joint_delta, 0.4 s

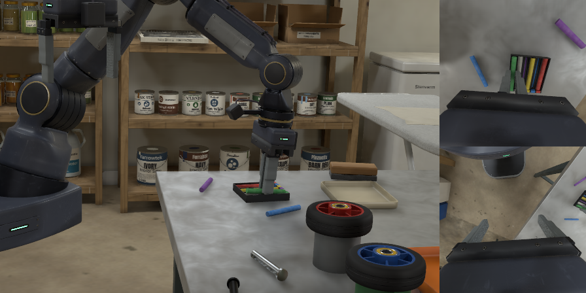R joints -69 35 -31 71 2 92 40, 370 75 265, 0 0 -100, 0 100 0, 110. L joints 23 28 -7 85 -13 62 40, 449 444 30, -3 -7 -100, -89 45 0, 9. Torso joints 455. Camera 1371 -571 430, -70 67 -23, 69 73 4

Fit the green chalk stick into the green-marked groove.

L476485486537464451533497
